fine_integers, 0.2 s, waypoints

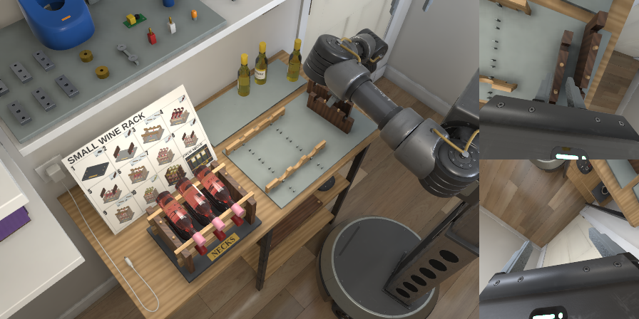R 431 -420 291, 0 0 -100, 68 74 0, 110. L 472 -49 113, 26 -3 -97, -10 -99 0, 28. Base. Camera 135 903 1216, 34 -42 -84, -78 -62 0
43109,-42047,29103,-11429,-29262,-19,11000,47153,-4906,11284,30983,-1557,4113,2780,0,0,0

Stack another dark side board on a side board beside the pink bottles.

43102,-42023,29115,-11429,-29262,-19,11000,47141,-4888,10281,30977,-1554,4113,2780,3,7,2
